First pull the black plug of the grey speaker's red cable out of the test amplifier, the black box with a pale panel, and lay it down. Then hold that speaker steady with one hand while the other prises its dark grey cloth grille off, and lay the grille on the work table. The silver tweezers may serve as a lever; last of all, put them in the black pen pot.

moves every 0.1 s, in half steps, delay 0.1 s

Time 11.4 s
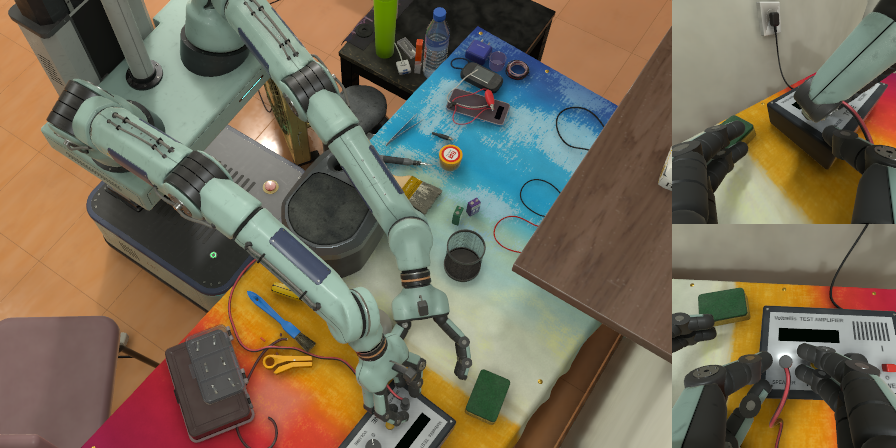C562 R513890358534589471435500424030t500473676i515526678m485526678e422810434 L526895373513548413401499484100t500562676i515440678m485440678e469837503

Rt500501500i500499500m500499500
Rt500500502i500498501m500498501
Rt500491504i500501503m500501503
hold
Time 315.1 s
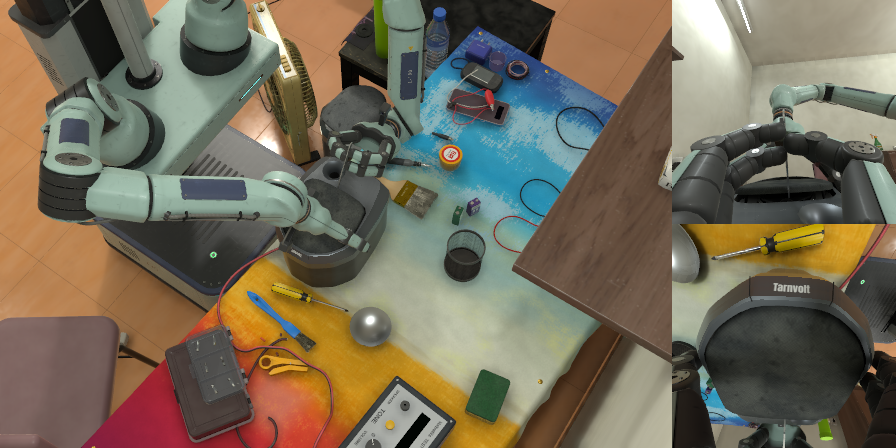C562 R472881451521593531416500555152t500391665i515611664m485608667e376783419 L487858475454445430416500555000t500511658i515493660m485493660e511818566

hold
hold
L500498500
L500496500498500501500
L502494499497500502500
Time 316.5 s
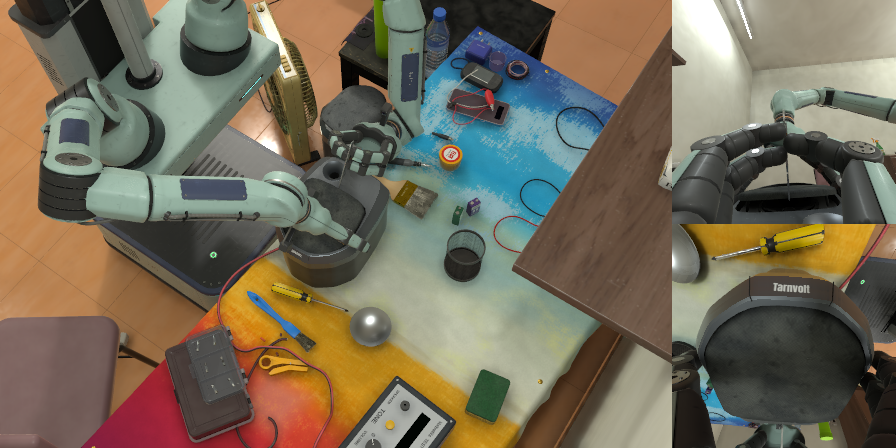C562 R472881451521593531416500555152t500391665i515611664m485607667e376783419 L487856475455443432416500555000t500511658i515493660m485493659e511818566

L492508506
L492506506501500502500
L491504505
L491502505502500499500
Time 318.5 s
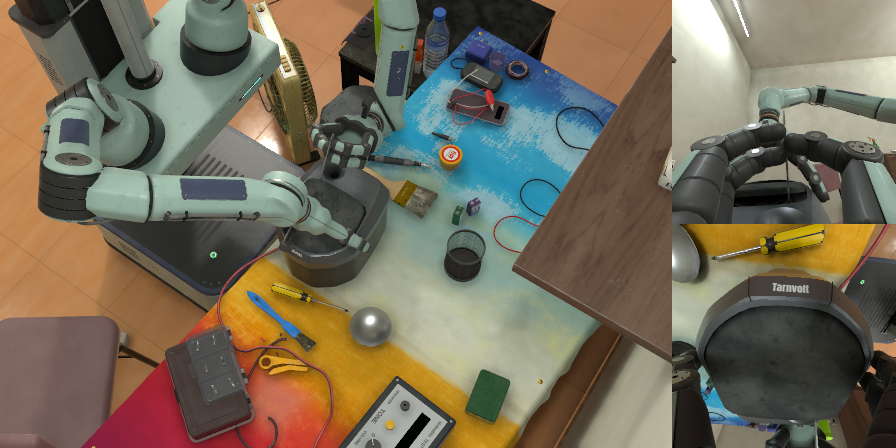C562 R472881451521593531416500555152t500390665i515610665m485607667e376783419 L477858481455444431416500555000t500511658i515493660m485493660e510816566

hold
Rm500494503
hold
hold
L499500498503500498500
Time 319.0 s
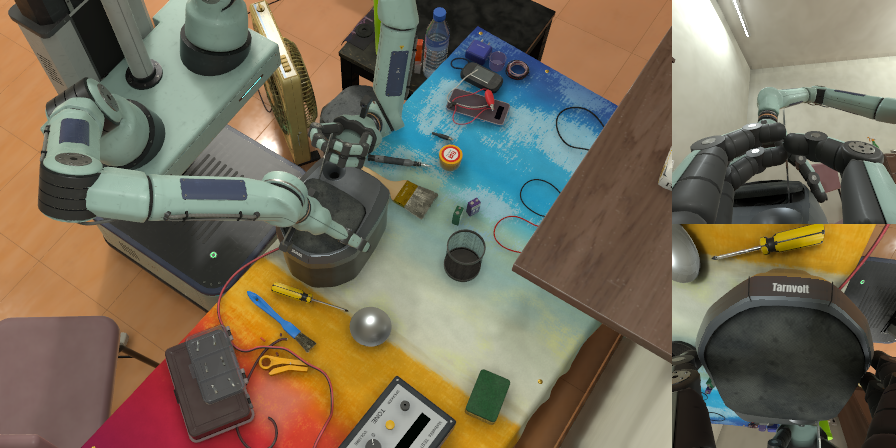C562 R472881451521593531416500555152t500390665i515610665m485607667e376783419 L476858481455444431416500555000t500511658i515493660m485493660e510816566

L498500497506500495500
L496498495510500493500
L498498494512500493500
L497496492514500492500e482456486
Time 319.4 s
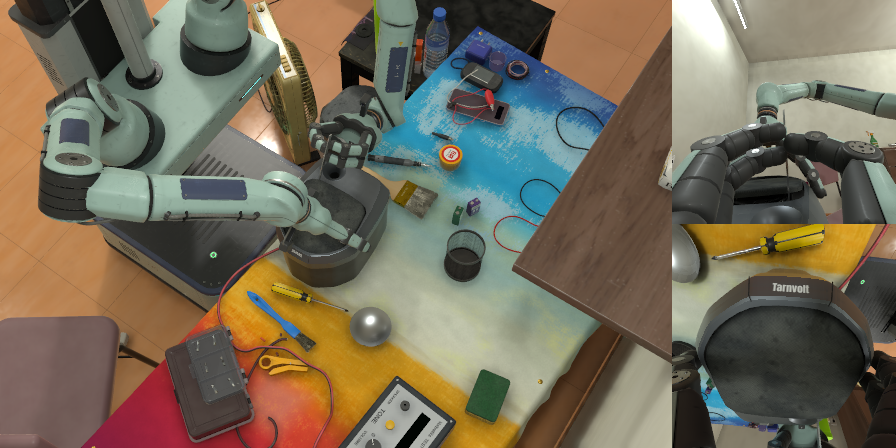C562 R472881451521593531416500555152t500390665i515610665m485607667e376783419 L476858480452450427416500555000t500511658i515493660m485493660e508811565

L495496494515500491500
L494494492517500489500
L493492490519500488500
L493490488519500485500
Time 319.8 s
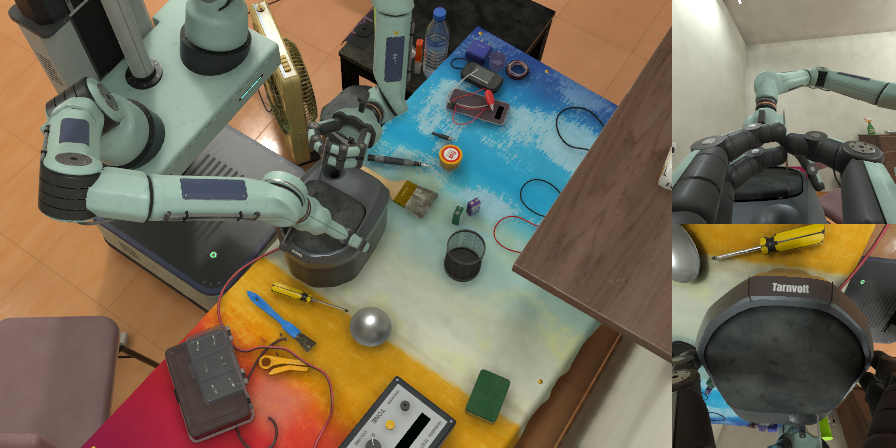C562 R472881451521593531416500555152t500390665i515610665m485607667e376783419 L475857479449463422416500555000t500511658i515493660m485493660e503800563

L493488488519500485500
L494488489519500488500
L494486489517500489500
Ri500489507 L495482491515500491500
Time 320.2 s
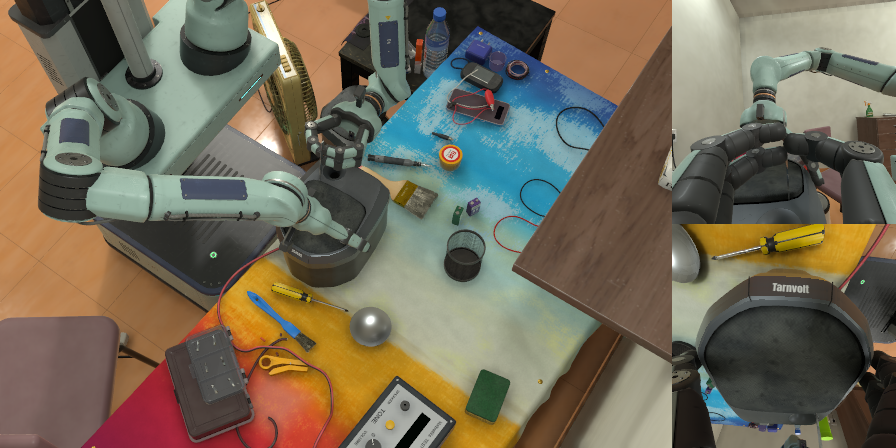C562 R472881451521593531416500555152t500390665i515610665m485607667e376783419 L473855476447478418416500555000t500511658i515493660m485493660e496787562

L500478490513500490500
L505474486511500491500
L507472482508500494500e469464499
L507482487505500496500
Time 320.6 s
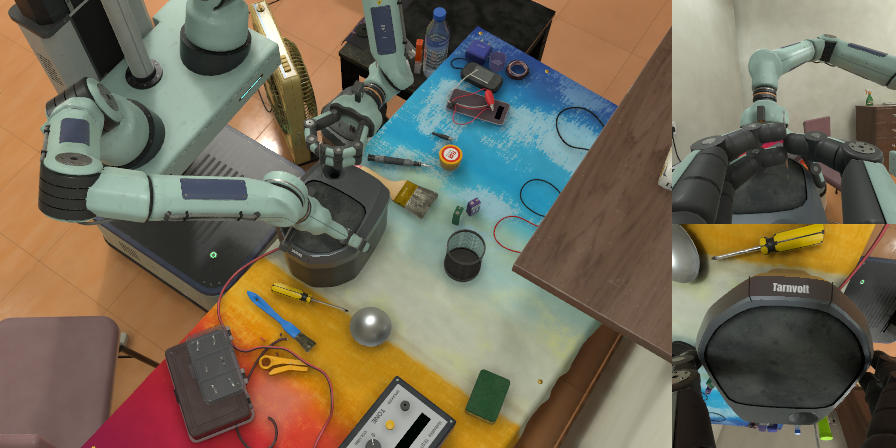C562 R472881451520593531416500555152t500390665i515611665m485607667e376783419 L474850473446488417416500555000t500511658i515493660m485493660e489778563

hold
hold
hold
hold
Rt500505503i500494504m500497502
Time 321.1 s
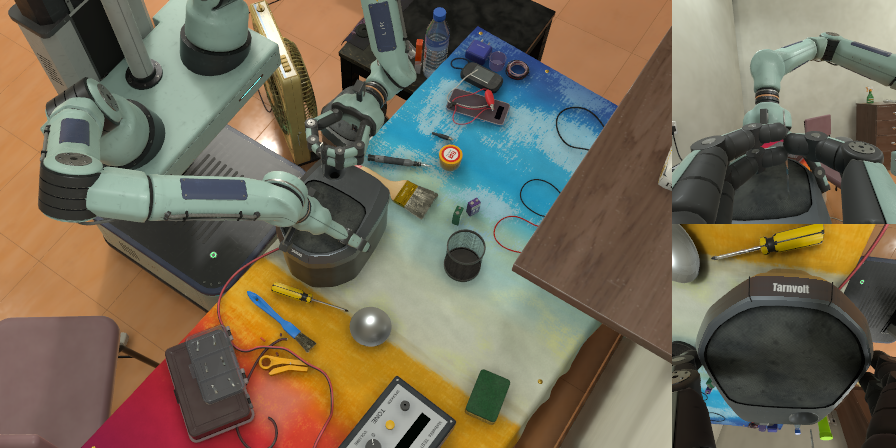C562 R472881451520593531416500555152t500390664i515612664m485608667e376783419 L474849473446489417416500555000t500511658i515493660m485493660e488777562

Rt500501500i500500501m500500501
Rt500499500i500501500m500501500
Rt500499499i500500499m500501499
Rt500499499i500500499
Rt500499499i500501499m500501498 L500498500
Rt500495495i500505496m500505496
Rt500492492i500508495m500509495
Rt500493493i500506496
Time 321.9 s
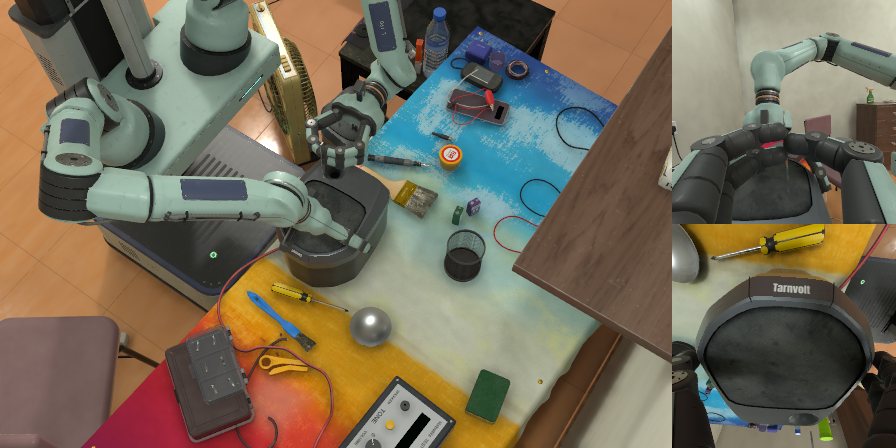C562 R472881451521593531416500555152t500386661i515615662m485611664e376783419 L474849473445489417416500555000t500511658i515493660m485493660e488777562

Rt500496496i500503498
Rt500499499m500502499
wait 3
R499490498498500501500
R498472497495500504500
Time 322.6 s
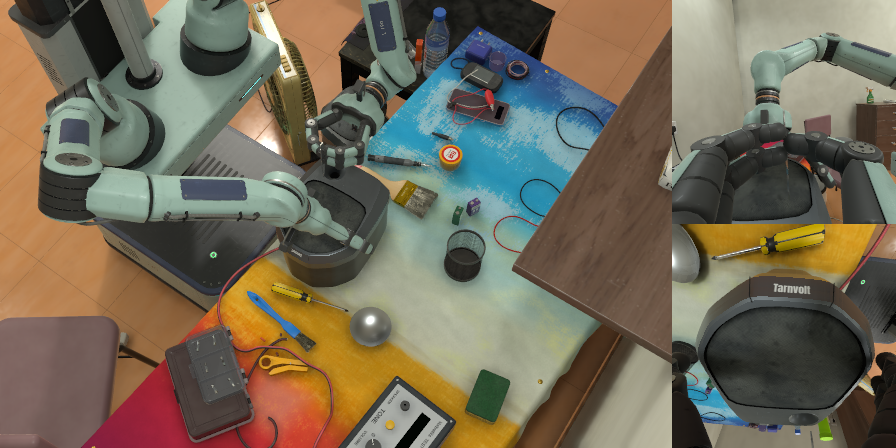C562 R472881451521593531416500555152t500381656i515618660m485619660e375783419 L474849473445489417416500555000t500511658i515493660m485493660e488777562

R498454497491500505500
R494444499486500505500
R490442503480502507500
R483448508470502508500
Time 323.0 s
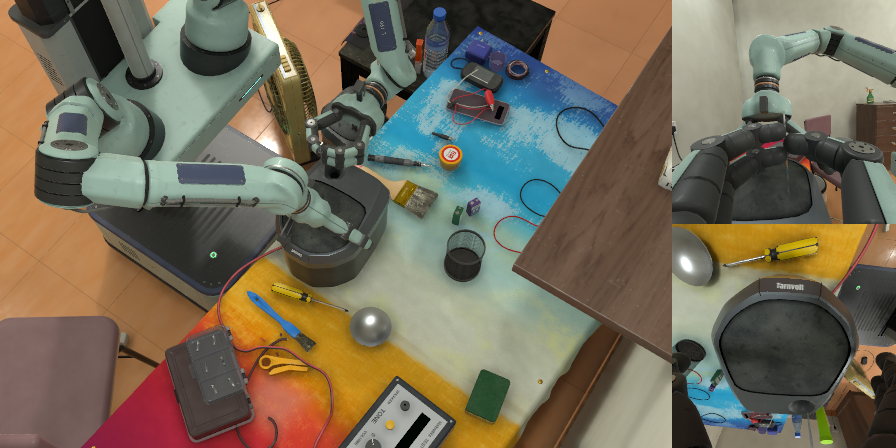C562 R470870450517596522417502555152t500381656i515618660m485619660e375775426 L474849473445489417416500555000t500511658i515493660m485493660e488777562

R481456512465502507500
R480460513465502507500
R483468511469502506500
R486478508478502504500
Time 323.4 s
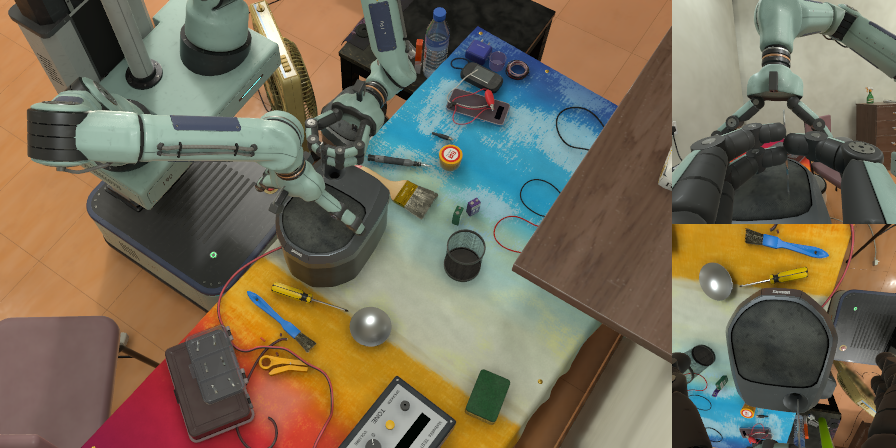C562 R467862452513599501417511555152t500381656i515618660m485619660e375764438 L474849473445489417416500555000t500511658i515493660m485493660e488777562

R492486503487502503500
R496494501494500502500
hold
hold
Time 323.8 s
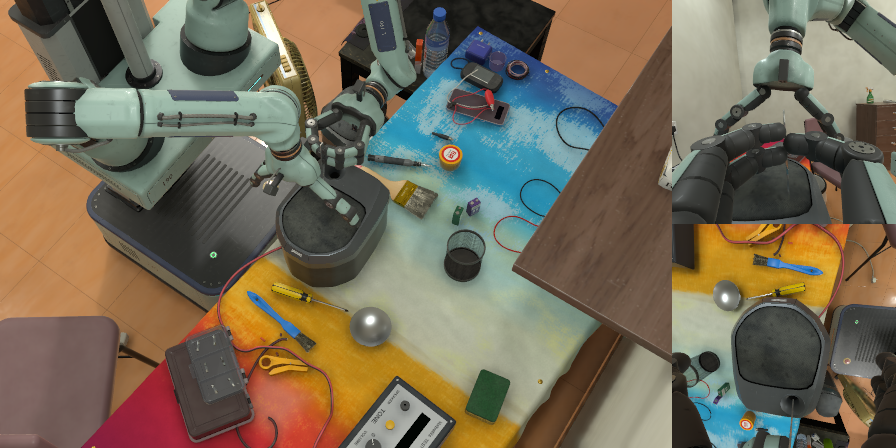C562 R465860453512599492417514554152t500381656i515618660m485619660e375762440 L474849473445489417416500555000t500511658i515493660m485493660e488777562

Rt500505505i500497503m500497503
Rt500509508i500492506m500492506
Rt500510508m500492506
Rt500510508i500491506m500491506
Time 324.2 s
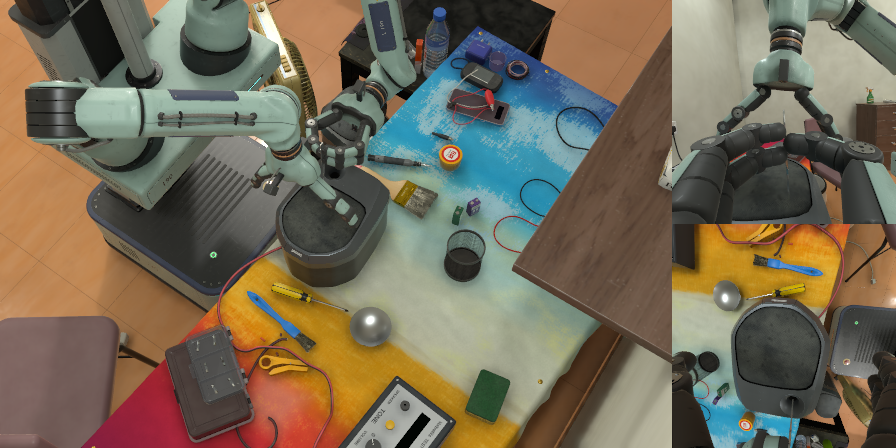C562 R465860452512599492417514554152t500389664i515611665m485612665e375762440 L474849473445489417416500555000t500511658i515493660m485493660e488777562

Rt500510507i500491505m500491505
Rt500510507i500491505m500491505
Rt500511507i500491505m500491505
Rt500511506i500491504m500491504
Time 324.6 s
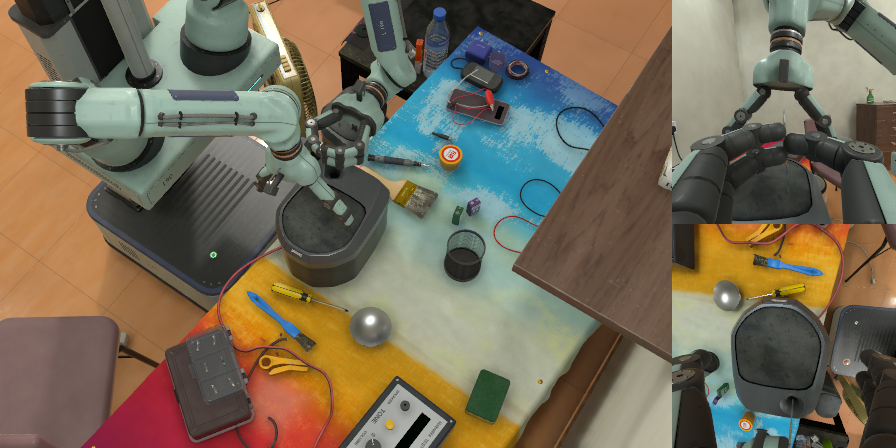C562 R465860452512599492417514554152t500400671i515602671m485603670e375762440 L474849473445489417416500555000t500511658i515493660m485493660e488777562

Rt500511506i500491504m500491504
Rt500511505i500491504m500491504
Rt500511505i500491504m500491504
Rt500511505i500491504m500491504
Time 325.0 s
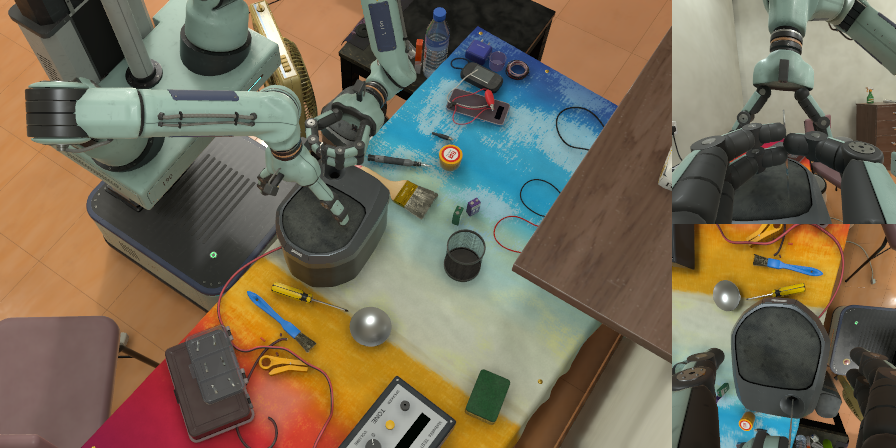C562 R465860452512599492417514554152t500413678i515592675m485593675e375762440 L474849473445489417416500555000t500511658i515493660m485493660e488777562

Rt500512504i500491503m500491503
R497500502498500497500t500512504i500490503m500490503 L506500495
R490500507495500494500t500510503i500490503m500490503 L519500483
R478498514492500486500t500509503i500490503m500490503 L536500465
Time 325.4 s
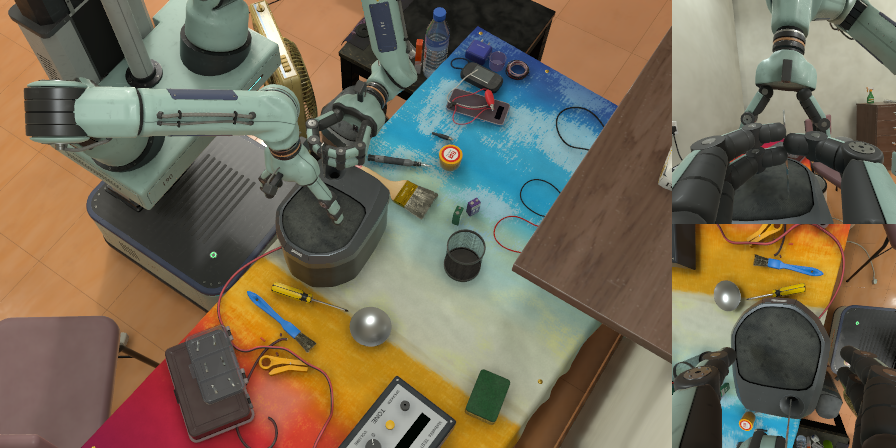C562 R464860453514599490417517554132t500427683i515581679m485581679e373761441 L476849471445489417416500555000t500511658i515493660m485493660e489778562

R469498522487500480500i500490502m500490502 L554498446503500500500
R461500525483500475500t500504501i500490502m500490502 L557498430
R458502527481500472500i500490502m500490502 L551502415503498498500e503530452
R460512526482500473500i500490502m500490502 L532506410505498496500
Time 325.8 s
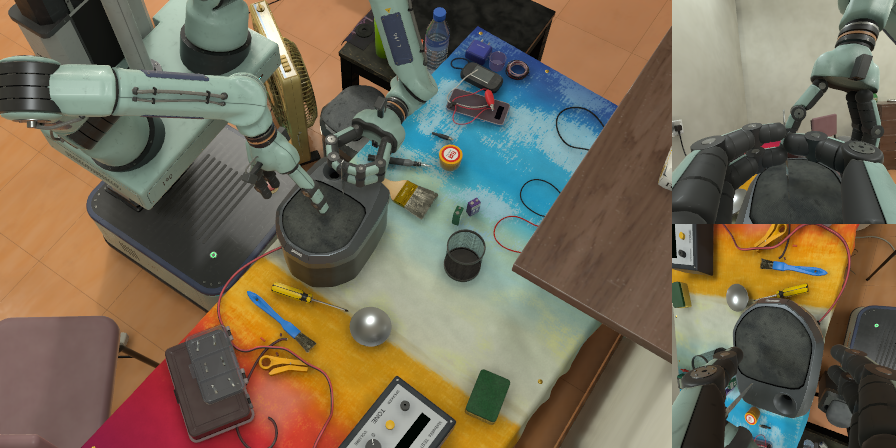C562 R457860458531593479422537551115t500433685i515569682m485570682e361753450 L487850457445491417417500555000t500511658i515493660m485493660e491784555

R463522524486500475500t500502500i500490501m500490501 L508506413505498496500
R472528519489500479500i500490501m500490501 L497510431
R481526515491500485500t500502500i500490501m500490501 L496516455502498499500
R487518510494500492500t500502500i500490501m500490501 L496516478
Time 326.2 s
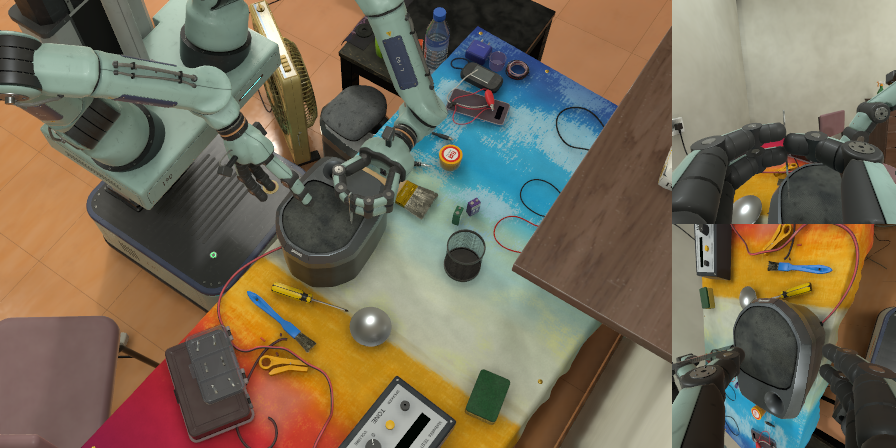C562 R451865462545584470429554546099t500435685i515556683m485557683e357750455 L488852442445494417417500555000t500511658i515493660m485493660e490789546

Rt500502500i500490500m500490500
Rt500502500i500490500m500490500 L499502498
Rt500503500i500490500m500490500
Rt500503500i500492500m500491500
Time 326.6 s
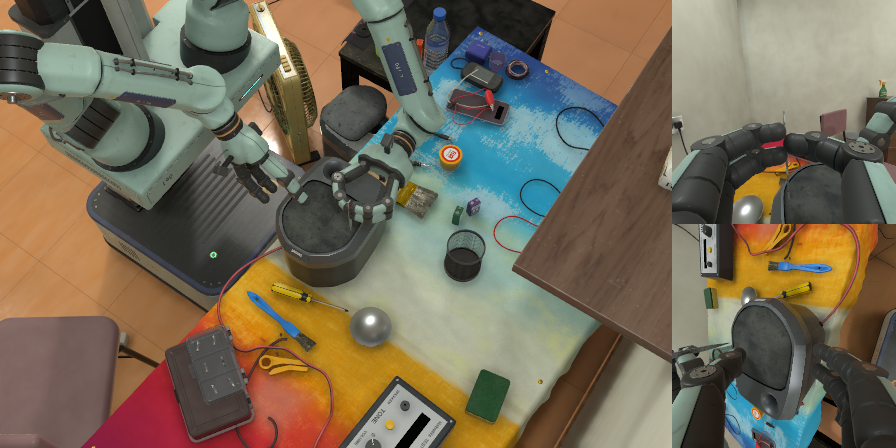C562 R451866462545584470430555546087t500437685i515546684m485547683e357750455 L488853442445494417416500555000t500511658i515493660m485493660e490790546

Rt500504499i500494499m500493499
Rt500504500 L500504503
Rt500504500i500497499m500497499 L500508500
Rt500505500i500497499m500497499 L500510500
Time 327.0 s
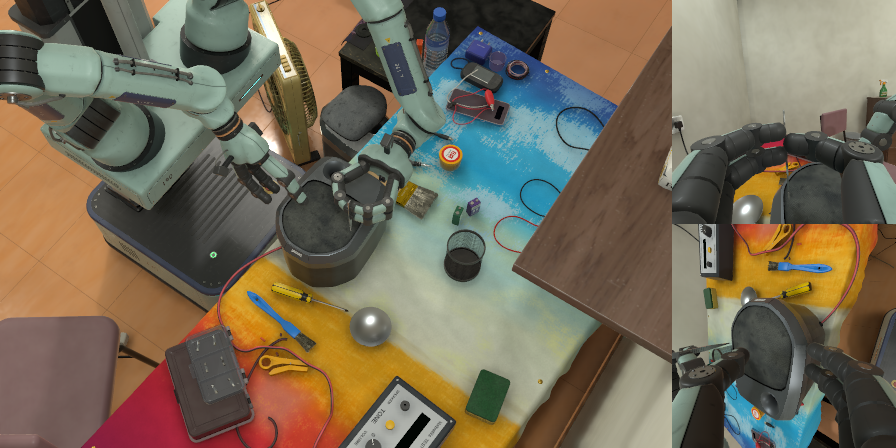C562 R451866462545584470430554546076t500442684i515540683m485540682e357750455 L488854442445494417416500555000t500511658i515493660m485493660e490790545

Ri500497499m500497499 L500508500
Rt500504499i500497499m500497499 L500506500
Rt500504499i500497499m500497499 L500504500
Rt500504499m500497499 L500504500
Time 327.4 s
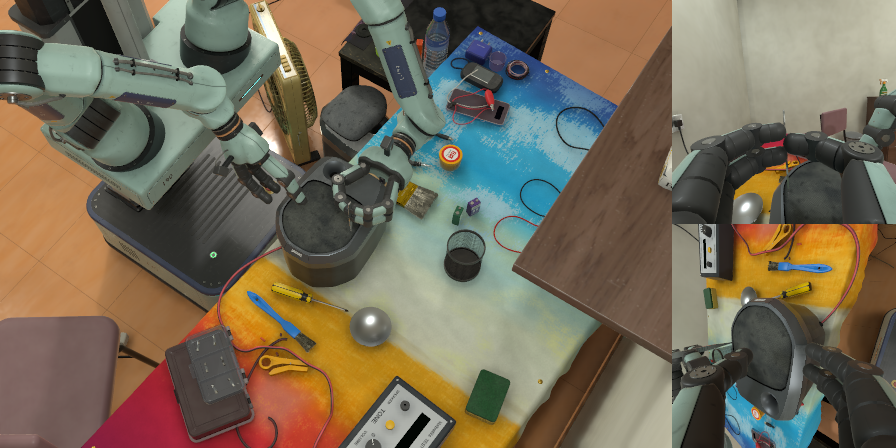C562 R451866462545584470430554546066t500448683i515536681m485536681e357750455 L488855442445494417416500555000t500511658i515493660m485493660e491791545

Rt500505499i500498499m500497499 L500504500m500519488
Rt500505499i500498499m500498499 L500504500
Rt500505499i500498499m500498499 L500504500
Rt500505499i500498499m500498499
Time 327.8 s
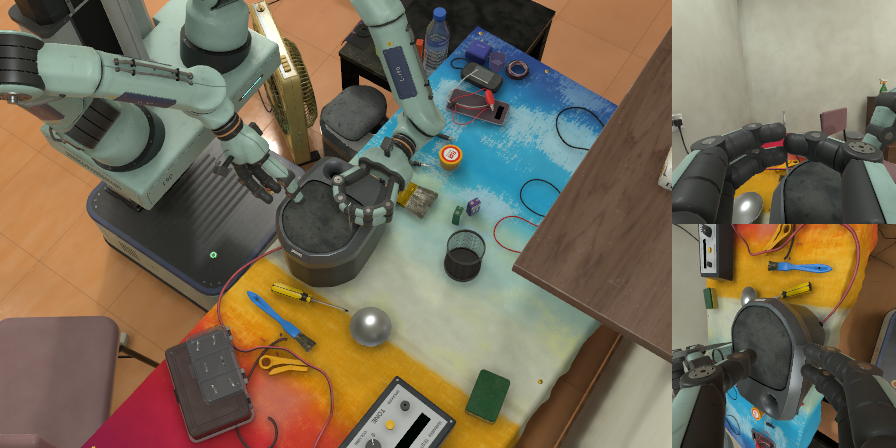C562 R451866462545584470430554546059t500453682i515534680m485534680e357750455 L488856442445494417416500555000t500511658i515493660m485493660e491792545

Rt500505499i500498499m500498499 L498504501
Rt500505499i500498499m500498499
Rt500504498i500498498
Rt500504498m500499499 L500500500
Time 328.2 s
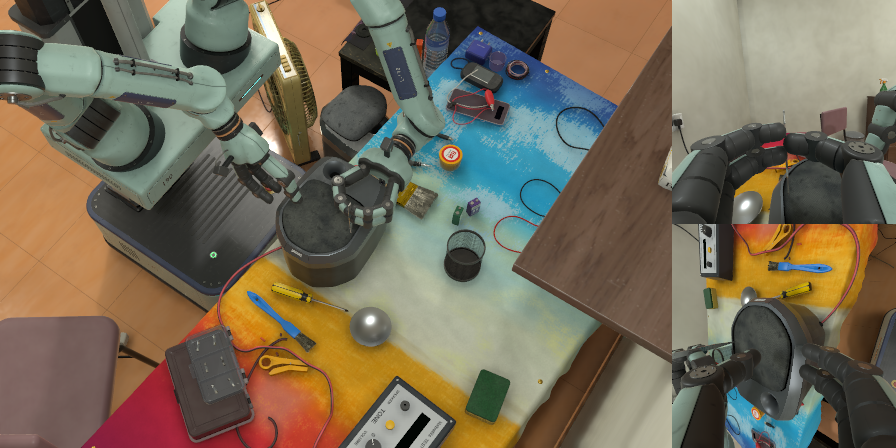C562 R451866462545584470430554546050t500459681i515532679m485531679e357750455 L488856442445494417416500555000t500511658i515493660m485493660e491792545

Rt500504498i500499499m500499499
Rt500505498
Rt500505498
Rt500505498 L500502500
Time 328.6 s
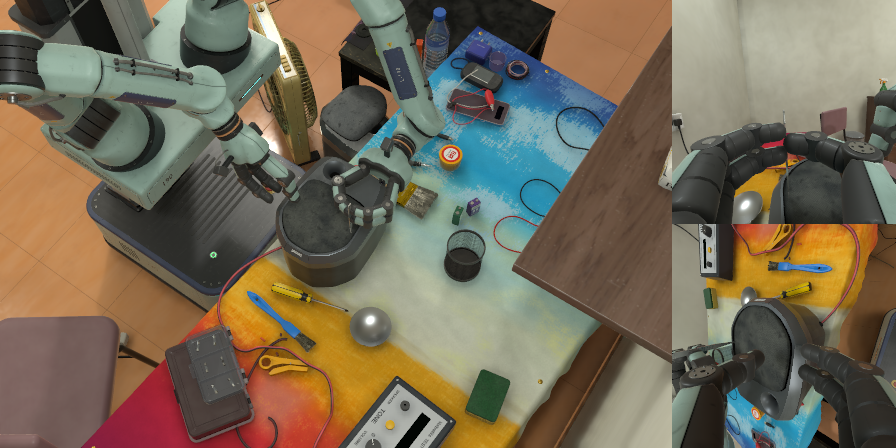C562 R451866462545584470430554546043t500465678i515531678m485530678e357750455 L488856442445494417416500555000t500511658i515493660m485493660e491792545

Rt500504498 L500504500
L500504500
L500504500
hold
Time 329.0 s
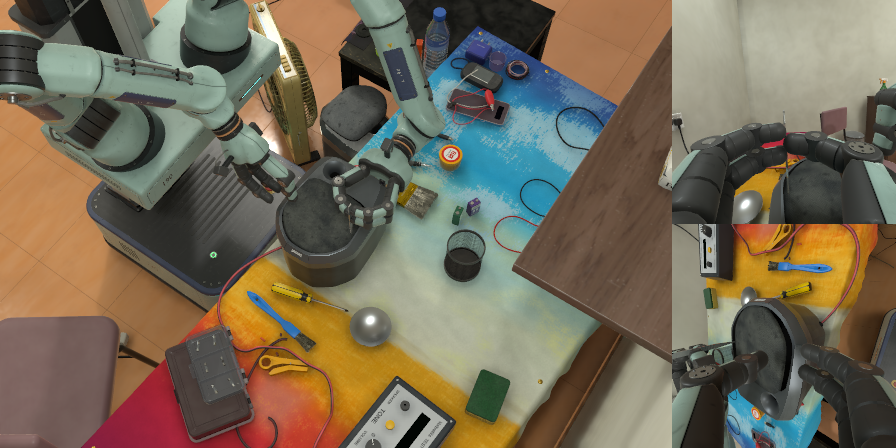C562 R451866462545584470430554546040t500468677i515531678m485530678e357750455 L488857442445494417416501555000t500511658i515493660m485493660e492793545

L500504500
L500506500
hold
L498506501
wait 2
L500502500
L500498500
L500494500
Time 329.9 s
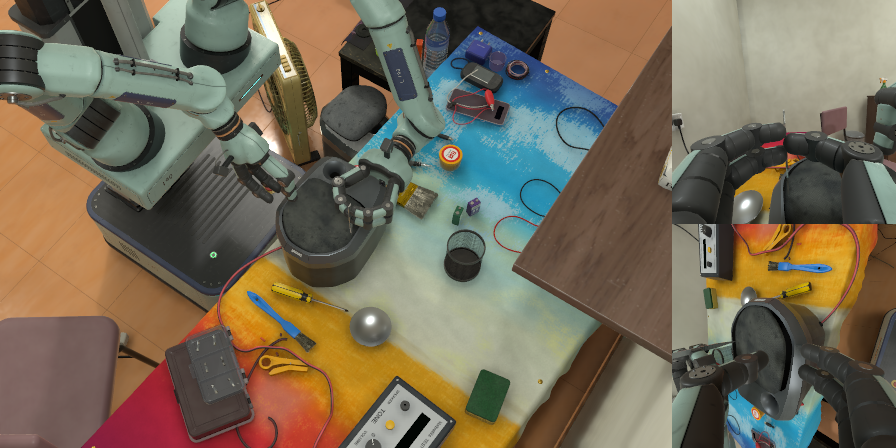C562 R451866462545584470430554546040t500468677i515531678m485530678e357750455 L488857442445494417416501555000t500511658i515493660m485493660e491793545

L500492500
L501492502
L503492508
L510488530e498484517
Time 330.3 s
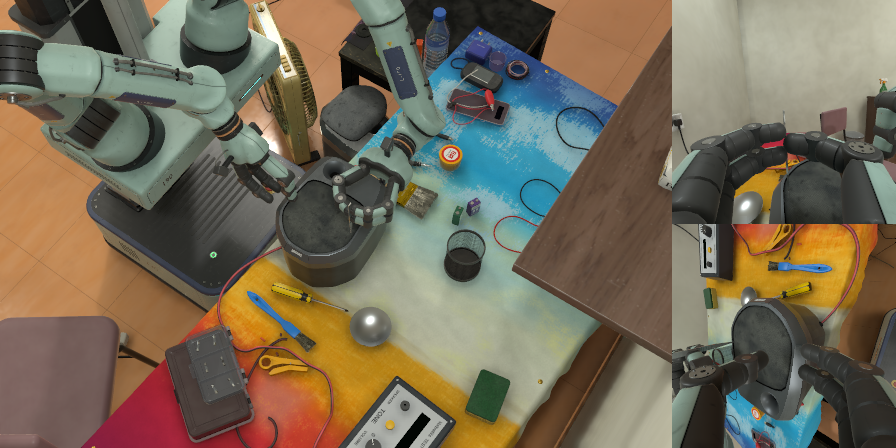C562 R451866462545584470430554546040t500468677i515531678m485530678e357750455 L488856442445494417416500555000t500511658i515493660m485493660e491792545

L517484552
L520488555
L517498548
L512506529
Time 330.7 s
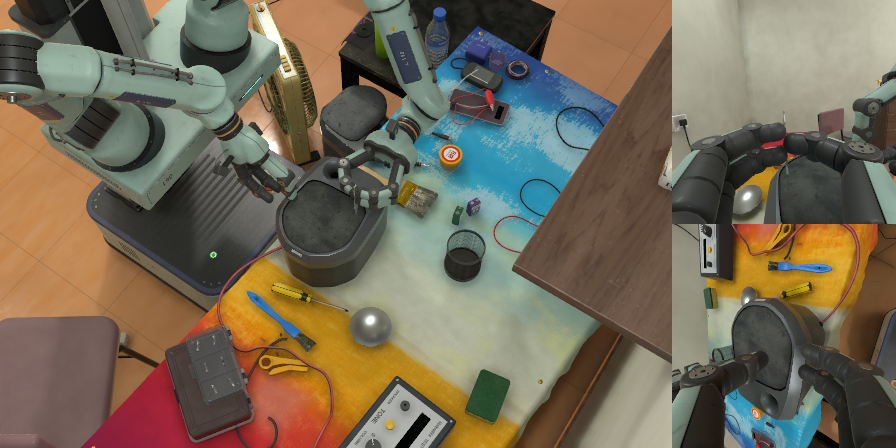C562 R451866462545584470430554546040t500468677i515531678m485530678e357750455 L492853453446494416416500554000t500511658i515493660m485493660e492788552

L505510516
hold
hold
hold
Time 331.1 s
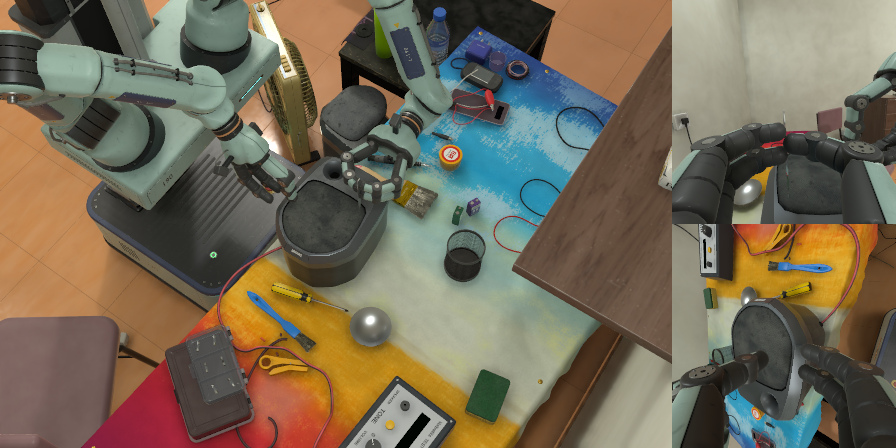C562 R451866462545584470430554546040t500468677i515531678m485530678e357750455 L492855455445494417416500555000t500511658i515493660m485493660e493789553

hold
L504502499
L507504500
L504506499
L502506499
hold
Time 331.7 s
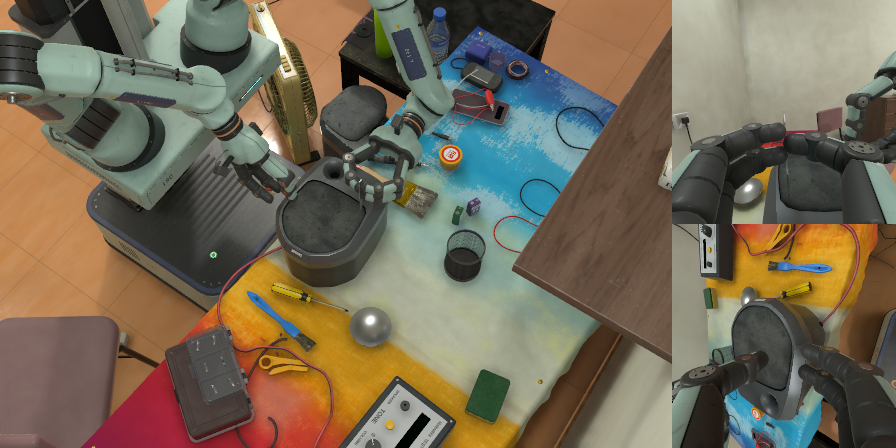C562 R451866462545584470430554546040t500468677i515531678m485530678e357750455 L493856455445494417416500555000t500511658i515493660m485493660e494790552

L500504500
hold
L500504500
L500504500
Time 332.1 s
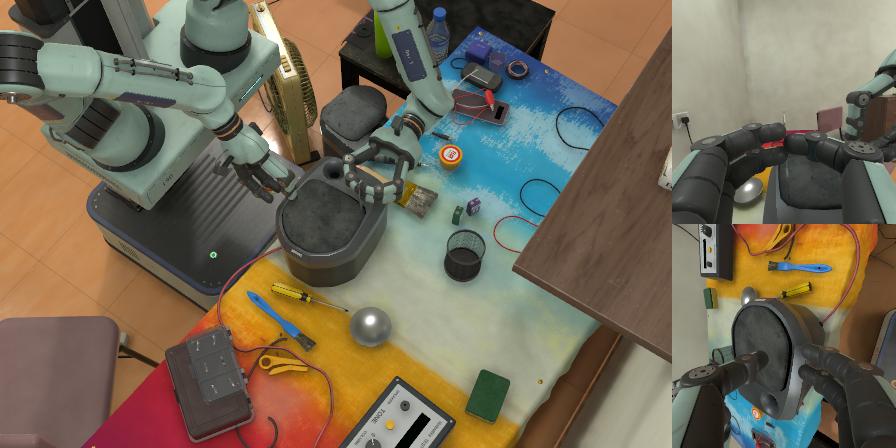C562 R451866462545584470430554546040t500468677i515531678m485530678e357750455 L493856455445494417416500555000t500511658i515493660m485493660e494791552

L500506500
hold
L498506501
L498506501
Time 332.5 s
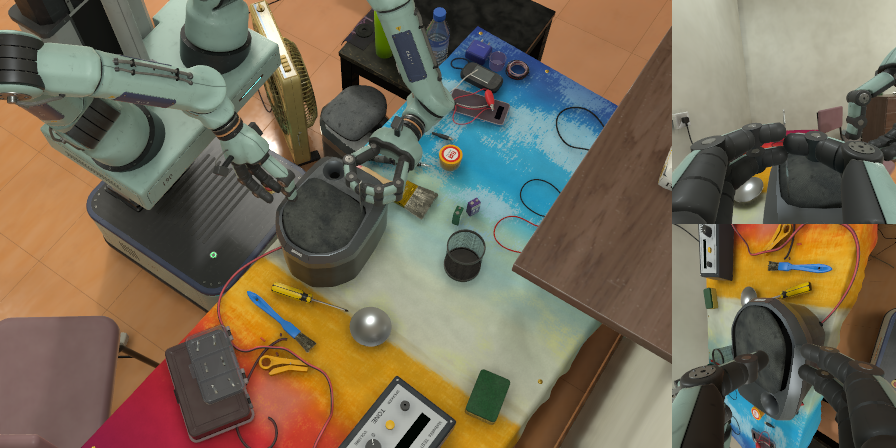C562 R451866462545584470430554546040t500468677i515531678m485530678e357750455 L493857454445494417416501555000t500511658i515493660m485493660e494791552

L500506500
L500506500
hold
hold
R505502496500494497500
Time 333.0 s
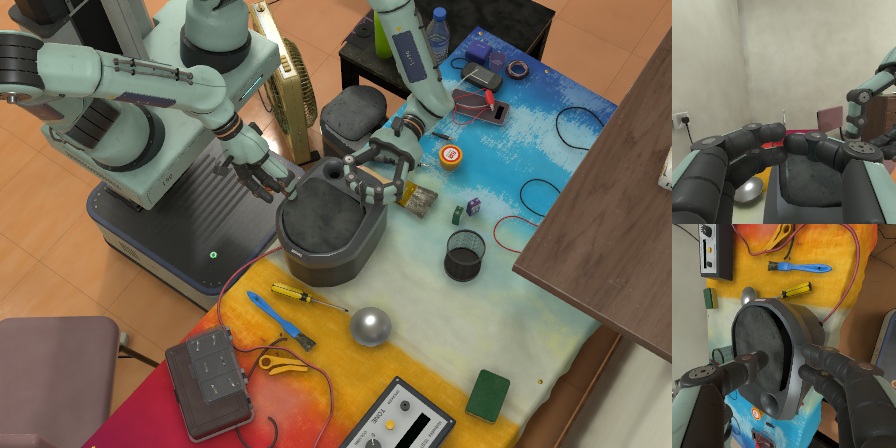C562 R451866462545584470430554546040t500468677i515531678m485530678e357750455 L493857454445494417416501555000t500511658i515493660m485493660e494791552

R508504491499488496500
R509504485498484497500
R512504483496480495500
R515504483498480494500
